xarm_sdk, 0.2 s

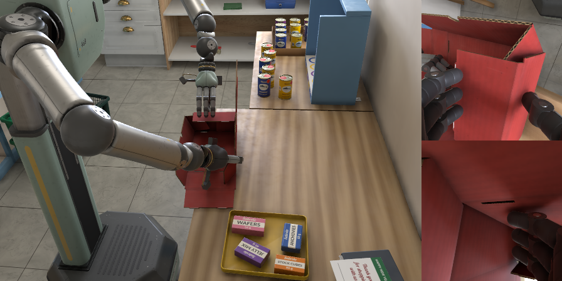R 536 -77 837, 37 73 -57, -93 34 -17, 49, tips 0 -37 145, 23 25 143, 0 30 147, -23 30 147. L 444 102 888, 3 -61 -79, -11 78 -61, 66, tips 0 43 145, 23 -40 147, 0 -41 147, -23 -40 146. Base. Camera 647 -1094 1642, -13 80 -58, 99 12 -5
right.set_servo_cartesian([536.4, -77.0, 836.9, -163.8, 53.3, -97.1])
right.set_gripper_position(331)
right.move_thumb(0.0, -36.9, 145.1)
right.move_index(23.0, 25.3, 142.9)
right.move_middle(0.0, 29.9, 147.1)
right.move_ring(-23.0, 29.9, 147.1)
left.set_servo_cartesian([443.6, 101.8, 888.3, -142.1, -2.4, -174.2])
left.set_gripper_position(443)
left.move_thumb(0.0, 42.9, 144.8)
left.move_index(23.0, -40.1, 146.7)
left.move_middle(0.0, -40.5, 146.9)
left.move_ring(-23.0, -40.0, 146.3)
base.move(0.0, 0.0, 0.0)

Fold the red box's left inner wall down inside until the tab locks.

right.set_servo_cartesian([536.1, -81.8, 820.0, -163.1, 52.5, -97.2])
right.set_gripper_position(316)
right.move_thumb(0.0, -34.3, 144.8)
right.move_index(23.0, 29.8, 146.2)
right.move_middle(0.0, 29.8, 147.1)
right.move_ring(-23.0, 29.8, 147.1)
left.set_servo_cartesian([441.8, 109.8, 889.6, -134.1, -11.3, -165.1])
left.set_gripper_position(435)
left.move_thumb(0.0, 41.7, 144.8)
left.move_index(23.0, -39.7, 146.8)
left.move_middle(0.0, -40.5, 147.1)
left.move_ring(-23.0, -39.9, 146.3)
base.move(0.0, 0.1, 0.0)
